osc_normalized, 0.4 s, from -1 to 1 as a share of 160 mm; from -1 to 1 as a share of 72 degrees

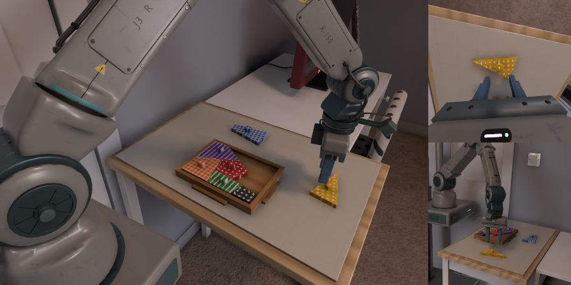R 511 -291 69, 0 0 -100, -99 -16 0, 42. Camera -45 -314 501, 71 40 -58, 49 -87 0

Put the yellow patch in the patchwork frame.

[0.025, -0.086, -0.042, 0.000, 0.000, 0.000, 0.23]
